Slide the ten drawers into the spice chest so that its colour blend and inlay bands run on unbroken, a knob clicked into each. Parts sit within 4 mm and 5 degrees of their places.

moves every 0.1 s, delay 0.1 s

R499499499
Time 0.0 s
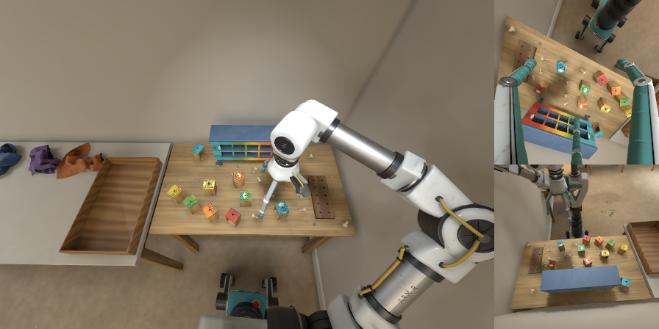C557 R522651322500600500400500508175t500404700i583548700m417548700e597593277

R499497499t500506500i495497500m505497500
R499494499t500512500i490494500m510494500
R498494499t500511500i490494500m510494500
R498495499t500511500i491495500m509495500
Rt500511500i490495500m510495500
Rt500511500i491495500m509495500
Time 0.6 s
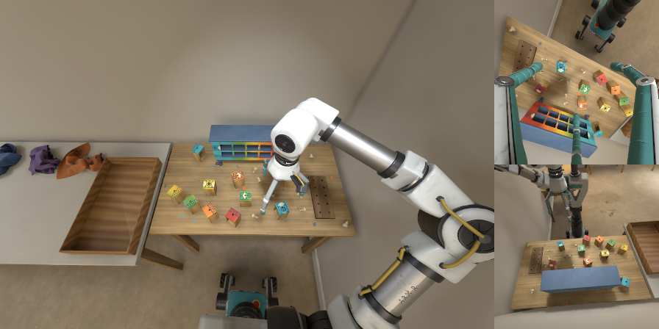C557 R522650322500600500400500508150t500418700i571541700m429541700e597592277

Rt500511500i491495500m509495500
Rt500511500i491494500m509494500
Rt500511500i491494500m509494500
Rt500511500i490494500m510494500
R498499498t500511500i490495500m510495500
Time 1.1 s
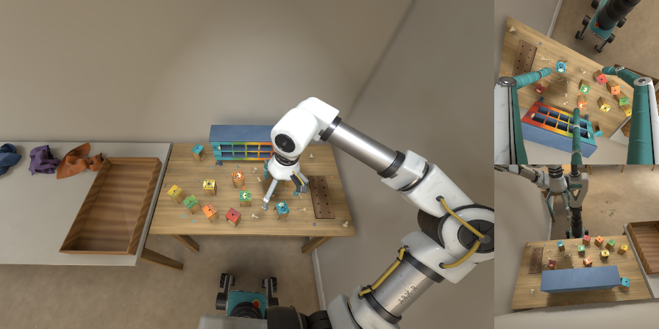C557 R522649322500600500400500508113t500438700i555531700m445531700e597592277

R498498497t500511500i490495500m510495500
Rt500512500i490494500m510494500
R498498498t500512500i490494500m510494500
Rt500512500i490494500m510494500
Rt500512500i489494500m511494500
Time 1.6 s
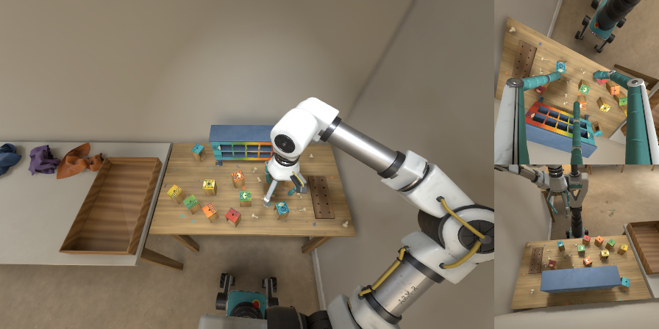C557 R522649322500600500400500508075t500458700i539522700m461522700e597592277

Rt500513500i489494500m511494500
Rt500513500i489494500m511494500
Rt500506500i490494500m510494500
R499498499t500504500i495497500m505497500
R499494498t500504499i497498499m503498499e503500502
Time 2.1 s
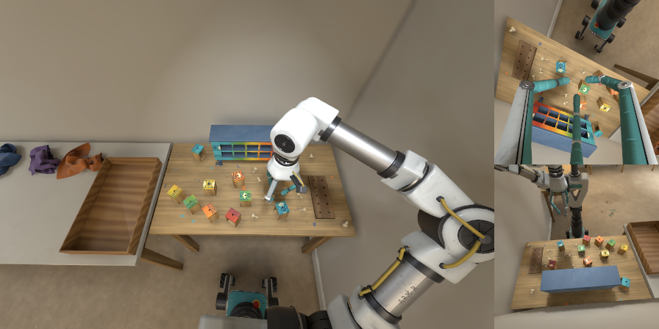C557 R522649322500600500400500508036t500477700i522513700m478513700e597592277

R499488498t500501500i499499500m501499500e503497502
R498482498501500500500e502492502
R498477498e501487501
R498472498e500483501
R499468498e500480500
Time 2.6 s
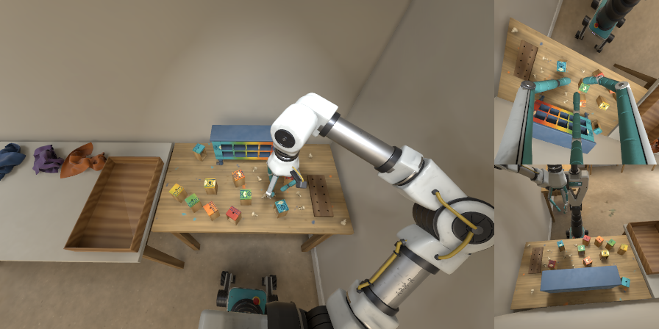C557 R522649326500600500400500508030t500479700i519511700m481511700e597594281

R499466499e499479500
R499469499e499479500
R498472499e500479500
R498474499e500478499
R498473500e500478499
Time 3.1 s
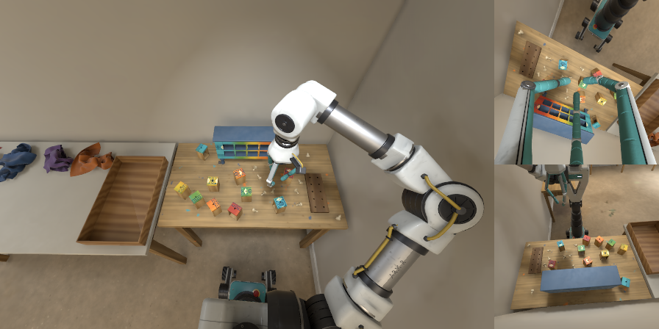C557 R523647335500600500400500508030t500479700i519511700m481511700e597596291

R499474500e501479500
R499474500e501479500
R499473499e501479500
R498473499e501479500
R498474499e501479501
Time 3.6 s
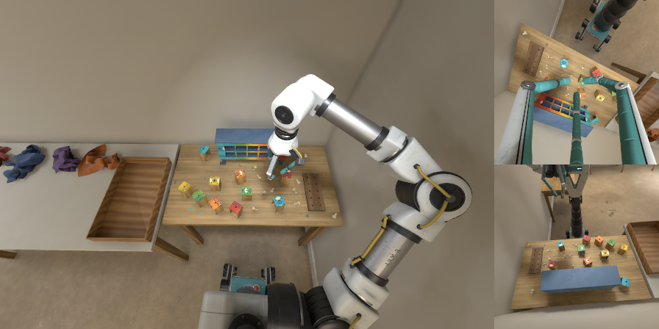C557 R523647341500600500400500508030t500479700i519511700m481511700e596598297

R499474499e501478501
R499473499e501478501
R499474499e501479501
R498475499e501480501
R498476500e502481502
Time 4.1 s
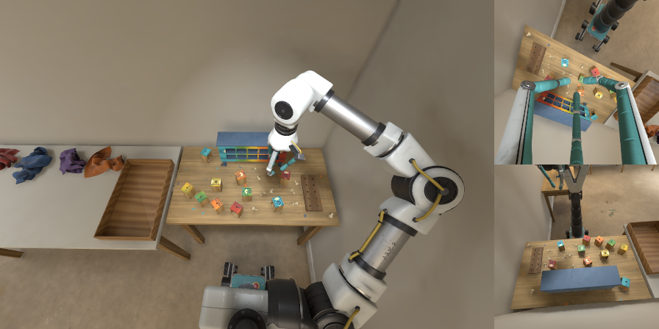C557 R523648345500600500400500508030t500479700i519511700m481511700e596599301

R498474499e501479502
R499473499e502479502
R499474499e502479502
R499474499e502479502
R498473499e502479503
